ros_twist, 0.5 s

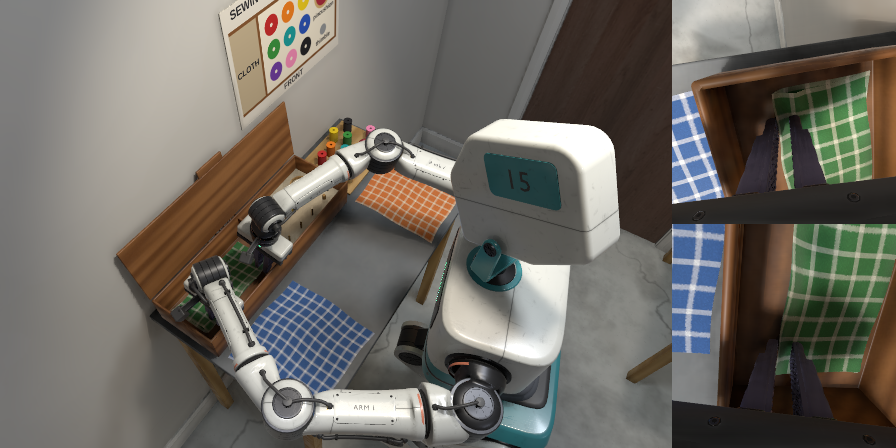R 581 -13 27, 17 -4 -98, 96 -23 18, 15. L 623 158 25, 17 -4 -98, 96 -24 17, 14. Base. Camera 202 528 1107, 19 -55 -81, -94 -34 1

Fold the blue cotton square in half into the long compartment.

right_twist: {linear: {x: -0.025, y: 0.006, z: 0.005}, angular: {x: 0.07, y: 0.24, z: 0.00}}
right_gripper: {position: 0.014}
left_twist: {linear: {x: -0.024, y: 0.007, z: 0.004}, angular: {x: 0.06, y: 0.23, z: 0.00}}
left_gripper: {position: 0.014}
cmd_vel: {linear: {x: 0.000, y: 0.000}, angular: {z: 0.000}}
